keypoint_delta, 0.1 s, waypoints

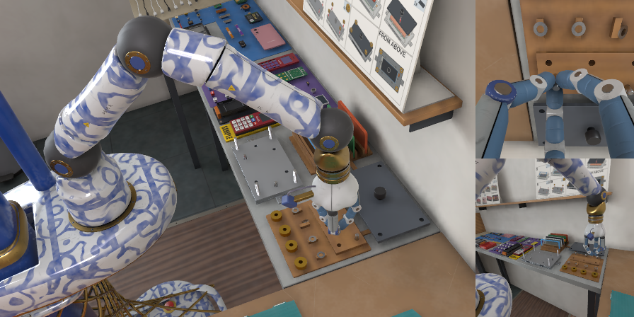R 69 778 606, 1 100 -1, 24 1 97, 3, tips 0 -8 146, 9 5 146, -8 5 146. Base. Camera 1695, -12 68 73, 99 17 0

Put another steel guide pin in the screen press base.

R484478539501500504499500495t500508496i489494494m510494494 B500500500
